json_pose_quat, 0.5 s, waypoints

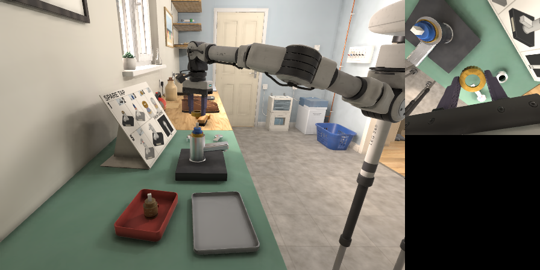R 852 -115 181, 2 0 -100, 89 -46 2, 47. Camera 766 718 383, 7 -94 -34, -100 -8 1
{"arm": {"position": [0.852, -0.115, 0.181], "rotation": [0.006, 0.856, 0.517, 0.006], "gripper": 0.047}}

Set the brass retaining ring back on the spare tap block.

{"arm": {"position": [0.841, -0.012, 0.195], "rotation": [0.004, 0.760, 0.650, 0.004], "gripper": 0.037}}
